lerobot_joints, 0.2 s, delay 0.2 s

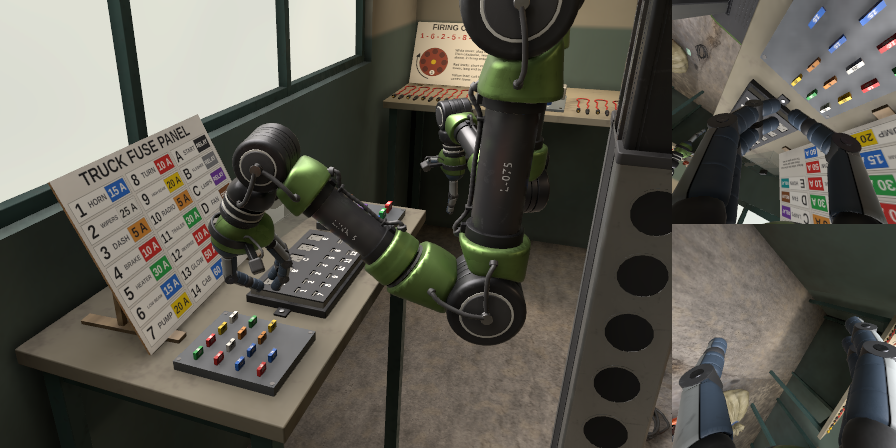R joints 57 -6 114 -6 -109 -9, 300 -581 2, 34 -52 -78, 55 -57 61, 126, tips 0 -75 146, 12 74 147, -12 74 147. L joints 12 -6 134 5 -100 -147, 409 221 111, -5 -42 -91, 80 52 -29, 8, tips 0 13 145, 12 -12 147, -12 -12 147. Torso joints 608. Base. Camera 12 938 572, 33 -85 -41, -93 -36 0
{"right_j1.pos": 57.2, "right_j2.pos": -5.9, "right_j3.pos": 113.6, "right_j4.pos": -6.1, "right_j5.pos": -108.8, "right_j6.pos": -8.8, "right_grip.pos": 100, "right_thumb_x.pos": 0.0, "right_thumb_y.pos": -74.9, "right_thumb_z.pos": 145.6, "right_index_x.pos": 11.5, "right_index_y.pos": 73.7, "right_index_z.pos": 146.7, "right_middle_x.pos": -11.5, "right_middle_y.pos": 73.7, "right_middle_z.pos": 146.7, "left_j1.pos": 11.6, "left_j2.pos": -6.3, "left_j3.pos": 134.4, "left_j4.pos": 4.8, "left_j5.pos": -100.0, "left_j6.pos": -147.2, "left_grip.pos": 7, "left_thumb_x.pos": 0.0, "left_thumb_y.pos": 13.2, "left_thumb_z.pos": 145.2, "left_index_x.pos": 11.5, "left_index_y.pos": -12.4, "left_index_z.pos": 146.6, "left_middle_x.pos": -11.5, "left_middle_y.pos": -12.4, "left_middle_z.pos": 146.6, "t1.pos": 607.7, "forward.pos": 0.0, "left.pos": 0.0, "turn_left.pos": 0.0}

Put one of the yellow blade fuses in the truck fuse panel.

{"right_j1.pos": 57.1, "right_j2.pos": -5.9, "right_j3.pos": 113.6, "right_j4.pos": -6.1, "right_j5.pos": -108.8, "right_j6.pos": -8.8, "right_grip.pos": 100, "right_thumb_x.pos": 0.0, "right_thumb_y.pos": -74.8, "right_thumb_z.pos": 145.6, "right_index_x.pos": 11.5, "right_index_y.pos": 73.6, "right_index_z.pos": 146.8, "right_middle_x.pos": -11.5, "right_middle_y.pos": 73.6, "right_middle_z.pos": 146.8, "left_j1.pos": 10.1, "left_j2.pos": -10.4, "left_j3.pos": 128.9, "left_j4.pos": 4.2, "left_j5.pos": -90.4, "left_j6.pos": -146.6, "left_grip.pos": 7, "left_thumb_x.pos": 0.0, "left_thumb_y.pos": 13.5, "left_thumb_z.pos": 145.3, "left_index_x.pos": 11.5, "left_index_y.pos": -12.5, "left_index_z.pos": 146.0, "left_middle_x.pos": -11.5, "left_middle_y.pos": -12.5, "left_middle_z.pos": 146.0, "t1.pos": 607.7, "forward.pos": 0.0, "left.pos": 0.0, "turn_left.pos": 0.0}
